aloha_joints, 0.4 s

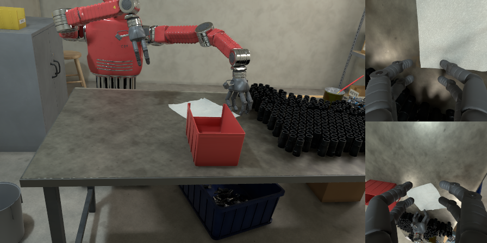R joints 120 -4 -78 66 91 -87 -110, 600 163 961, 25 26 -93, -97 0 -26, 51, tips 18 -33 146, 18 33 146, -18 33 146, -18 -33 146. L joints -56 133 47 43 117 -70 16, 694 593 784, 19 9 -98, -88 -43 -21, 51, tips 19 34 146, 18 -33 146, -18 -33 146, -18 33 146. Torso joints 218. Camera 1848 148 1298, -88 15 -44, 13 99 8
[-0.974, 2.327, 0.818, 0.759, 2.037, -1.218, 0.286, 0.41, 0.019, 0.034, 0.146, 0.018, -0.033, 0.146, -0.018, -0.033, 0.146, -0.018, 0.033, 0.146, 2.102, -0.070, -1.357, 1.149, 1.585, -1.526, -1.923, 0.40, 0.018, -0.033, 0.146, 0.018, 0.033, 0.146, -0.018, 0.033, 0.146, -0.018, -0.033, 0.146, 0.218]

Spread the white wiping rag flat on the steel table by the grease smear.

[-0.964, 2.329, 0.819, 0.753, 2.037, -1.231, 0.283, 0.40, 0.019, 0.034, 0.146, 0.018, -0.033, 0.146, -0.018, -0.033, 0.146, -0.018, 0.033, 0.146, 2.102, -0.070, -1.357, 1.149, 1.585, -1.526, -1.922, 0.40, 0.018, -0.034, 0.147, 0.018, 0.033, 0.147, -0.018, 0.033, 0.146, -0.018, -0.033, 0.146, 0.218]
